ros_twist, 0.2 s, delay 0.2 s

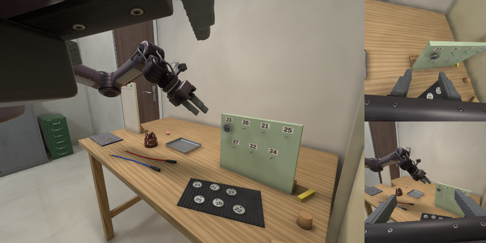R 461 -230 407, 32 94 -7, 94 -31 12, 110. L 624 204 250, 72 5 -69, 34 -89 30, 50. Camera 486 -382 377, 12 96 -27, 99 -13 -3

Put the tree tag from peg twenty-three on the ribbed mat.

right_twist: {linear: {x: 0.000, y: -0.002, z: 0.000}, angular: {x: 0.00, y: 0.00, z: 0.00}}
right_gripper: {position: 0.110}
left_twist: {linear: {x: 0.104, y: -0.091, z: -0.084}, angular: {x: 0.02, y: 0.26, z: 0.49}}
left_gripper: {position: 0.050}
